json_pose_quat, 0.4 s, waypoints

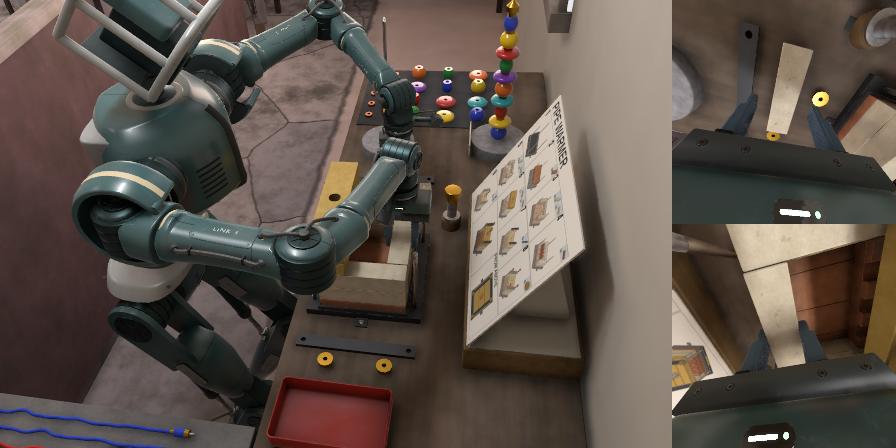R 463 11 93, 0 0 -100, -100 -1 0, 39. L 432 261 65, 1 0 -100, 13 -99 0, 69. Base. Camera 572 -861 955, -20 71 -68, 98 19 -9
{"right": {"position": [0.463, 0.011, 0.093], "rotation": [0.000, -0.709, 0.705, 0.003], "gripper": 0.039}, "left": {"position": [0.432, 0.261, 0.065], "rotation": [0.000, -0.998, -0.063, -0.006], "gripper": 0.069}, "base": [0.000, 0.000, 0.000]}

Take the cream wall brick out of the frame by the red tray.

{"right": {"position": [0.463, 0.007, 0.186], "rotation": [0.001, -0.709, 0.705, 0.003], "gripper": 0.025}}
